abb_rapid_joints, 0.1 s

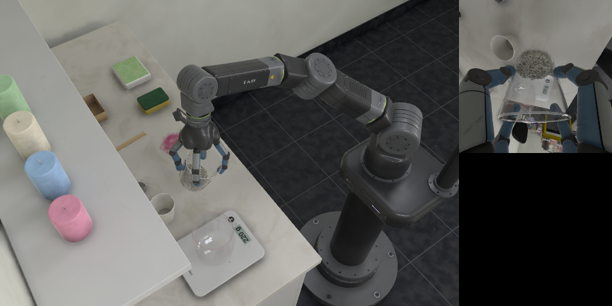R joints -128 -58 -91 48 127 -100 43, 601 -175 182, 17 21 -96, -77 63 0, 90, tips 0 -55 147, 51 -1 146, 0 51 146, -52 0 146. Camera 901 442 1193, -31 -49 -81, -83 56 -2
MoveAbsJ [-128.3,-58.4,-90.8,47.5,127.1,-99.9,42.7], vmax, fine, tool0;
g_MoveTo 89.8;
Set_thumb [0.0,-54.7,146.7];
Set_index [51.3,-0.8,146.5];
Set_middle [0.3,51.1,146.3];
Set_ring [-52.4,-0.5,146.3];

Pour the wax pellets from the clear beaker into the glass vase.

MoveAbsJ [-132.3,-56.8,-92.0,45.9,123.2,-99.8,37.0], vmax, fine, tool0;
g_MoveTo 75.3;
Set_thumb [0.0,-39.1,144.8];
Set_index [25.2,-1.4,140.5];
Set_middle [-1.5,27.1,142.2];
Set_ring [-28.7,1.2,141.5];
